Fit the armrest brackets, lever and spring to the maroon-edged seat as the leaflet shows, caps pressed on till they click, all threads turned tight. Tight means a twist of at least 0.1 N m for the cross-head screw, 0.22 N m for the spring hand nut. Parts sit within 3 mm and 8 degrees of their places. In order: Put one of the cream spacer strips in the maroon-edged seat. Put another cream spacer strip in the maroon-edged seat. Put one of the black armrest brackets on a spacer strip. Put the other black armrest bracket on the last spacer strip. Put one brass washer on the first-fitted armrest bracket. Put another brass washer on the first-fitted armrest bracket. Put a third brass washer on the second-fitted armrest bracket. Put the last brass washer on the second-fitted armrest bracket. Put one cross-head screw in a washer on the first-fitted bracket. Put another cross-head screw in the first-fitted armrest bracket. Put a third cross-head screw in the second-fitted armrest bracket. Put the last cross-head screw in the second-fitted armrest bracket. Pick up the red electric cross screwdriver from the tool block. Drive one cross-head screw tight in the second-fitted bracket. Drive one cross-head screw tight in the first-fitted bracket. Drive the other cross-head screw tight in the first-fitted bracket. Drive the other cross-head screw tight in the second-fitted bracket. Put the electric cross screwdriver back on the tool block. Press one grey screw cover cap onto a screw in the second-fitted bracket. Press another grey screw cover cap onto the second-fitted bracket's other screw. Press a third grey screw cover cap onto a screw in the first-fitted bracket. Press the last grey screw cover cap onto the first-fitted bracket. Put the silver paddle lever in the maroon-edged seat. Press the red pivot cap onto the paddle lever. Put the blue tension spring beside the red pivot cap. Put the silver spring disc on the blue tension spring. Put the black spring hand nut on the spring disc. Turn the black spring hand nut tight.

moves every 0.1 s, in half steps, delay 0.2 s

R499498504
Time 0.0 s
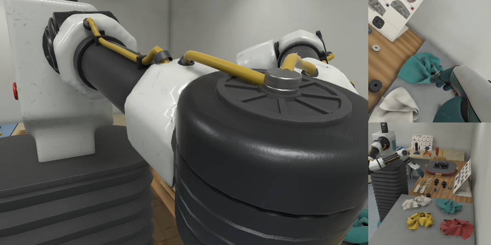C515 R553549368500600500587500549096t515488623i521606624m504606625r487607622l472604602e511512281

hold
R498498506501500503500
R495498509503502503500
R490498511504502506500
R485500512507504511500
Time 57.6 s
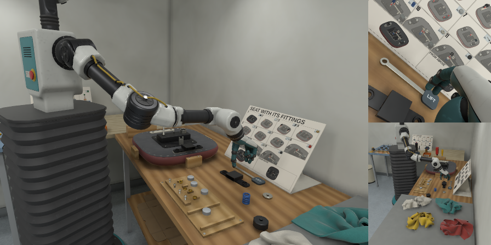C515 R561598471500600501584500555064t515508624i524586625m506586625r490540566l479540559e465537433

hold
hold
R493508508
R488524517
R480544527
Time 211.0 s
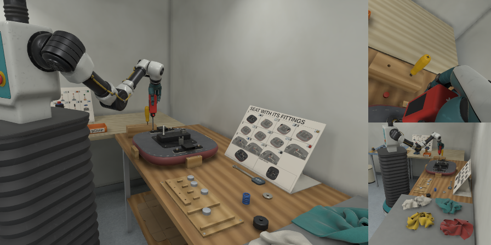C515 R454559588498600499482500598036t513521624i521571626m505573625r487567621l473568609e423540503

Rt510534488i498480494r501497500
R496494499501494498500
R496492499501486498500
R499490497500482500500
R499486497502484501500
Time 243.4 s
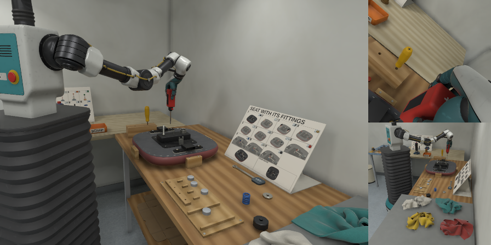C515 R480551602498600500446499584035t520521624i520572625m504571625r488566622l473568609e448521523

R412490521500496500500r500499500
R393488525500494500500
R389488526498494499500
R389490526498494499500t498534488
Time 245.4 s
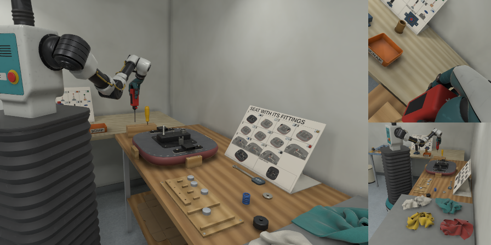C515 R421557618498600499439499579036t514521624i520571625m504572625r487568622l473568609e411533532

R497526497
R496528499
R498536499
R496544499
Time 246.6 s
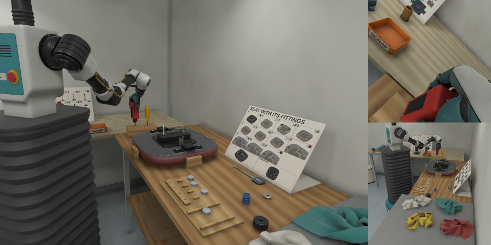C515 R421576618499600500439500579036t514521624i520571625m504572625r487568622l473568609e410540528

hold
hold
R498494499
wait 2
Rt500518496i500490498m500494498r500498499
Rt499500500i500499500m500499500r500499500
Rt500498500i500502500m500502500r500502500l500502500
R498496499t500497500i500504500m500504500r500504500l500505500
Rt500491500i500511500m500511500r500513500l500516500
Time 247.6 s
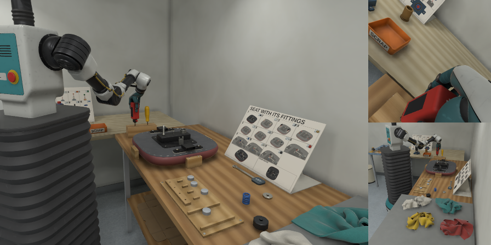C515 R421576618499600500439500579040t514518624i521572625m504573626r487569622l473568609e410539528

Rt501483499i500517500m500516500r500520500l500519500
Rt501488500i500512500m500512500
Rt501495500
Rl500503499
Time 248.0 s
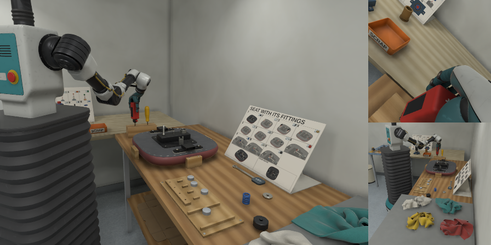C515 R421576618499600500439499579070t515504624i521588625m504588626r487588622l472589609e410539528

hold
R496488499
R496472499
R496450499
R498432499
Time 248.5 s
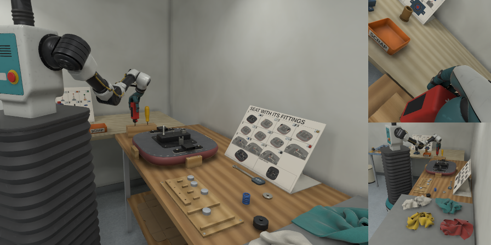C515 R421574618499600500439499579070t515504624i521589625m504590626r487590622l472591609e410539528

R498428499
R496442499
R496460499
R497480497
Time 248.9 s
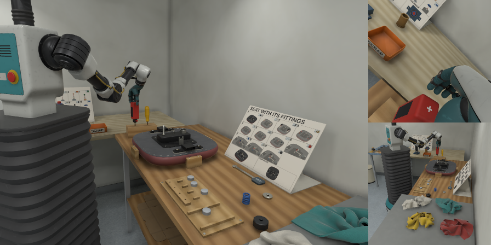C515 R421562618499600500439499579070t515504624i521589625m504590626r487590622l472591609e411535530

hold
hold
hold
hold
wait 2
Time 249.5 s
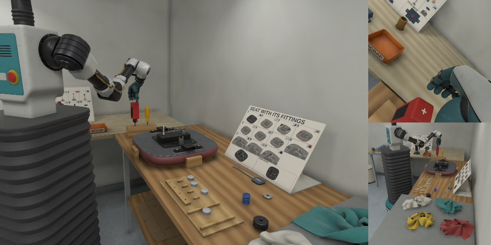C515 R421560618499600500439499579071t515504624i521589625m504590626r487590622l472591609e411535531

hold
Ri501502500
Rt500497500i501506500m501503500r500493499l500499500
Rt500491500i502508501m501508500r501471490l503481502
Rt500486499i502513499m502513500r502454467l506456490
Rt500488498i502508499m502513499r503462453l506451463
Ri501507498r501484461l503472452
Rr501497481l500495465
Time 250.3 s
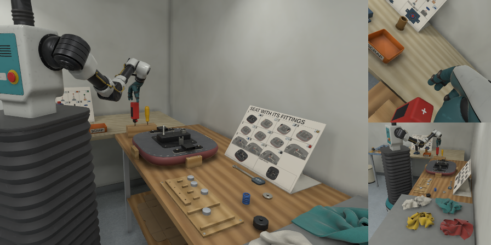C515 R421560618499600500439499579096t515490624i523602625m506603626r489543589l478544595e411535531

Rt500499500m500501500l500501488
Ri500501500r500500498l501500498
Rr500501497l501500498
Rr500500498
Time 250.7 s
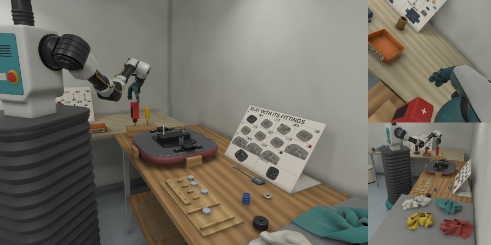C515 R421560618499600500439499579096t515487623i524606624m506606625r490540569l479538562e411535531

Rr500500498
R503492492t500511501i500485501m500487500
R511484481500498500500r500500499
R526482458500496500500t500513500i500488500m500488500
R545486433500494500500t500512500i500488500m500488500
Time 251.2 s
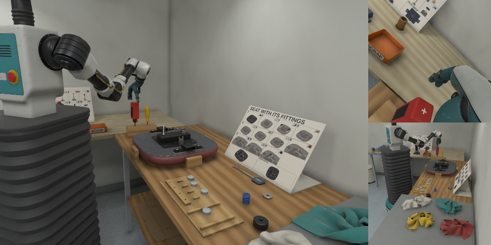C515 R422559617499600500439499579088t515494624i524596626m506598625r490541567l479539560e411536530

R559496413498494499500t500513500i500487500m500488500
R566506405498494499500t500514500i500488500m500488500
R566514405498494499500t500512500i500495500m500489500
R566520405500492500500t500504500i500495500m500495500
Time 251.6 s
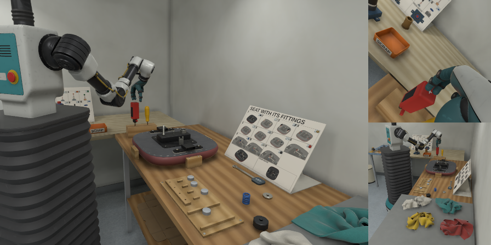C515 R431558603499600500436499577057t515510624i524580625m506583625r490540567l479539560e419545522

R566524405500492500500t500502500m500496500
R566526405497494501500t500499500i500499500m500501500
R566524405497494501500t500506499i500497499m500496499r500500499l500501499
R566524405497494501500t500503500i500499500m500498500l500501500
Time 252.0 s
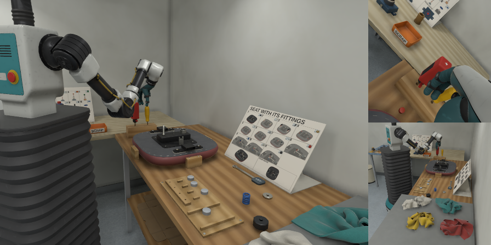C515 R445562584500600501432499573042t515518624i524574625m506575625r490540567l479539560e434554506

R564524406500492500500t500507500i500496500m500497500r500500499l500500499
R564524406500492500500t500499501i500501501m500501501l500500501
R564524406500494500500i500501500
R566524407500494500500m500501500
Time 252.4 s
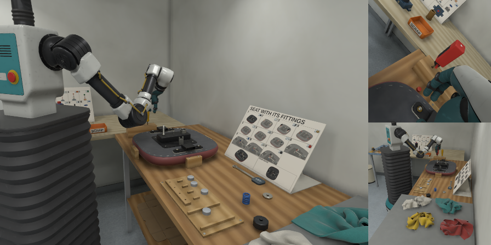C515 R459568565500600500429500570034t515523624i524572625m506572625r490540566l479539559e453555483

R566524407500494500500t500499500
R565522409500492500500
R563526408499494502500r500500501
R565530409499494502500
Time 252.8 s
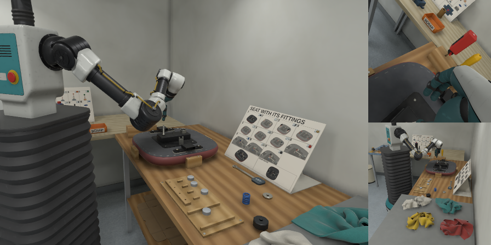C515 R473573546500600500426500567038t515520625i524573625m506574625r490540566l479539560e469543457

R564534410500494500500
R564538410501494498500
R562538412500494500500
R562538410498494499500
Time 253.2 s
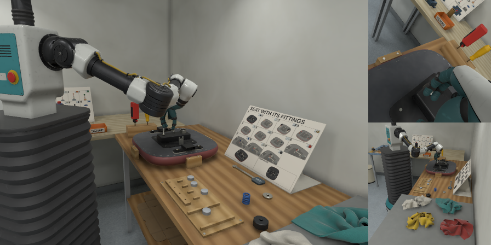C515 R486581527500600500423500563038t515520625i524573625m506574625r490540566l479539560e479521439

R562538410498492499500
R562538410500492500500
R562538412500494500500
R559536413500494500500
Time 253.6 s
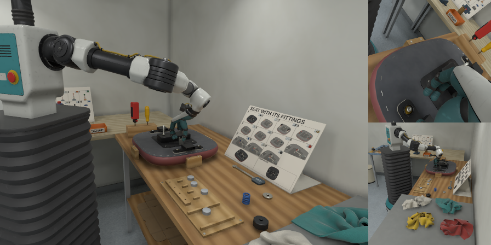C515 R499589509500600500420500559038t515520625i524573625m506574625r490540566l479539560e481507436

R548530426498494499500
R532522446
R517512470498498499500
R505502487
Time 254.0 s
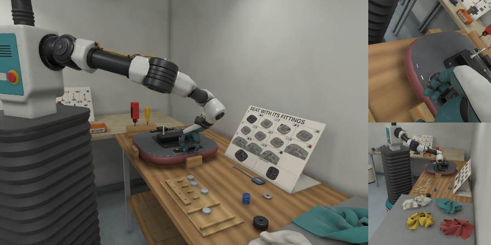C515 R511597492500600500417500556038t515520625i524573625m506574625r490540566l479539560e480512435

hold
hold
hold
hold
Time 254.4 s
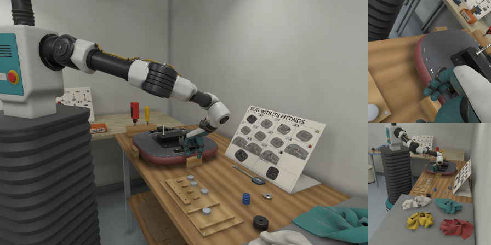C515 R513598490500600500417500556038t515520625i524573625m506574625r490540566l479539560e480513435

hold
hold
hold
R497494501
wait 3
B503501495
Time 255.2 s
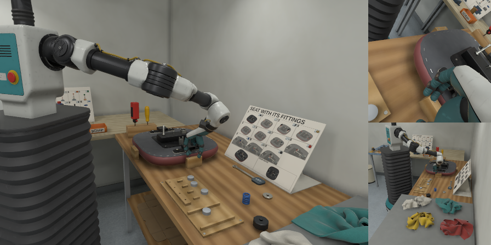C515 R513598490500600500417500556038t515520625i524573625m506574625r490540566l479539560e480513435

B510505482
B520511464
B529515450
B533516442
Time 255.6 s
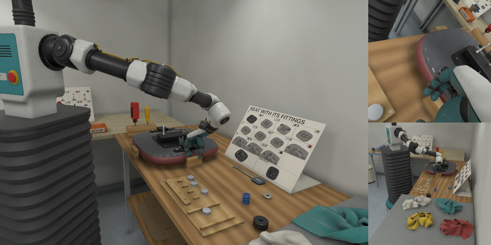C515 R513598485500600500421500561038t515520625i524573625m506574625r490540566l479539560e477513433

B534516441
B529515448
B521511462
B510505482
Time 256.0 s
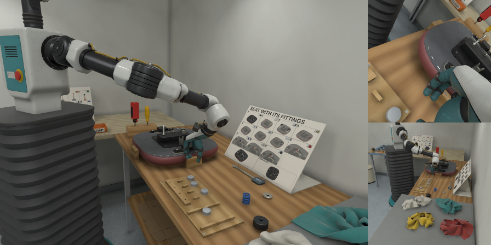C515 R512598476500600499432500573038t515520625i524573625m506574625r490540566l479539560e467513430

hold
hold
hold
hold
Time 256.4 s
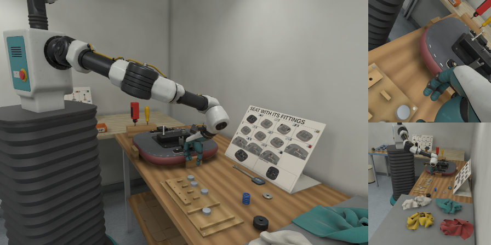C515 R512598473500600500434500575038t515520625i524573625m506574625r490540566l479539560e466513429

hold
hold
hold
R496498499
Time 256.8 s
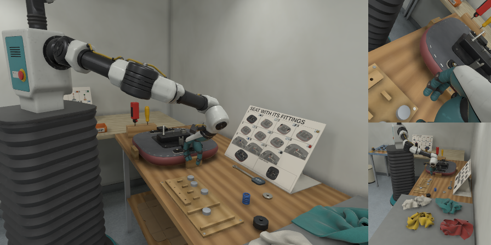C515 R511598474500600500434500575038t515520625i524573625m506574625r490540566l479539560e466513429

hold
hold
R497510501
R497522503
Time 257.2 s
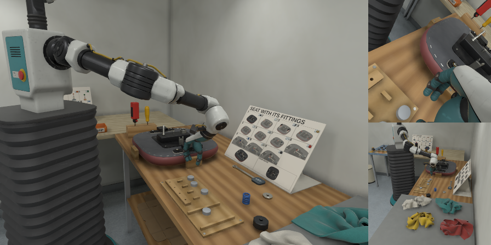C515 R511598473500600500434500575038t515520625i524573625m506574625r490540566l479539560e466513429

R496530505500498500500
R498528506
R497518503
hold
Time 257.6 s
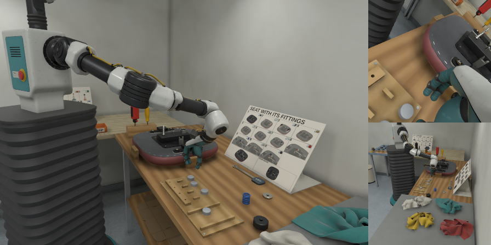C515 R511604474500600500433500575038t515520625i524573625m506574625r490540566l479539560e463523431

hold
hold
R493506495
R486518491
R484532490
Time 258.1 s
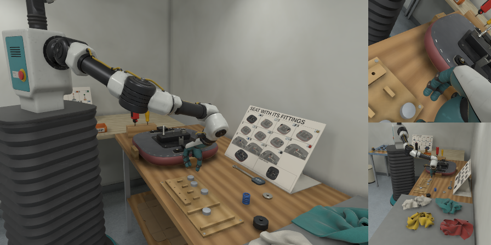C515 R511605474500600500433500575038t515520625i524573625m506574625r490540566l479539560e463524431

R486538491
R493536495
R496528499
R497514503
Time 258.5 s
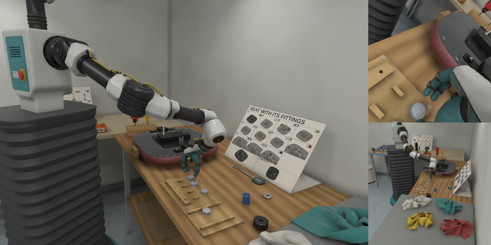C515 R509613472500600500434500575038t515520625i524573625m506574625r490540566l479539560e461530433

hold
hold
Rt500507500i500495500m500494500
Rt500512500i500489500m500488500
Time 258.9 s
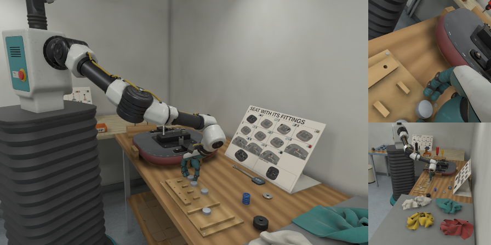C515 R509615472500600500433500575039t515520625i524573625m506574625r490540566l479539560e460532434

Rt500507499i500494500m500495500
Rt500508498i500497499m500498499r500500499l500500499
Rt501515496i499495499m500495498r500500497l500500497
R497498501t502522493i499490497m500491496l501500497
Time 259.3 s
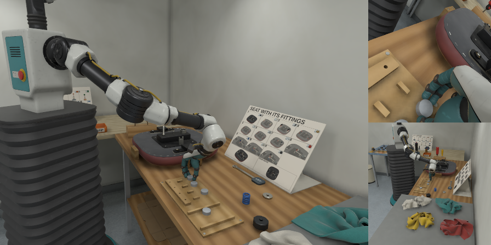C515 R509615472500600500433500575025t515526625i524566625m506566625r490540566l479539560e460532434

R497494501t502520494m499490497r500500497
R497484501i498489497m499490496r500500497l501501497
R495468507r500500497
R485452531501502498500r500500497l500500498
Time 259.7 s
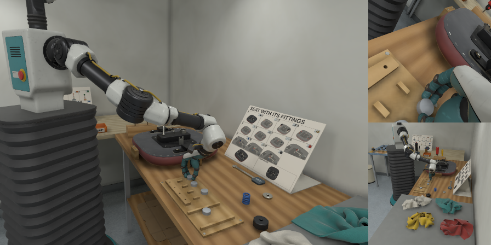C515 R509615472500600500433500575021t515530624i524565625m506565625r490540563l479539557e460531433

R473444556501504498500r500500497l500500498
R463440578500506500500
R457442589m500491497r500501497l500501498
R455444594500506500500
